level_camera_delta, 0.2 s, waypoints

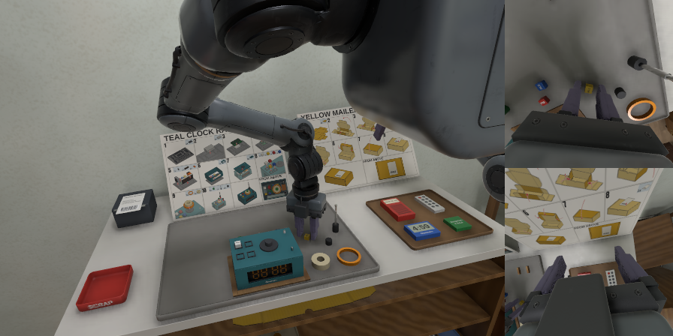R 420 343 909, -8 91 41, 98 0 18, 94. L 101 523 668, 0 100 0, 88 -1 -48, 30. Base. Camera 557, -4 42 91, 99 10 0

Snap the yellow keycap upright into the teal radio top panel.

R500500500 L500504500500500500500 B500500500
